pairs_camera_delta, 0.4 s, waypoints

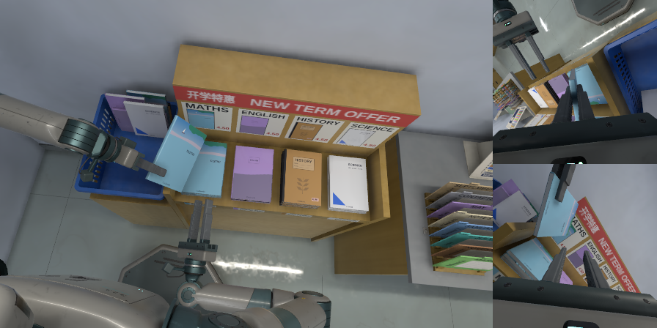R -133 124 943, 10 -95 29, 73 -12 -67, 40. L -263 22 922, 49 33 80, -78 -24 58, 12. Base. Camera 1248, 9 -34 -94

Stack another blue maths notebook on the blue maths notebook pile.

R: position x=-35 y=-7 z=-13 rotation rx=+5.5 ry=-4.8 rz=+0.9 | L: position x=+77 y=+18 z=-7 rotation rx=-4.6 ry=+2.2 rz=-17.6 grip=-12 | base forward=+0 left=+0 turn_left=+0.0
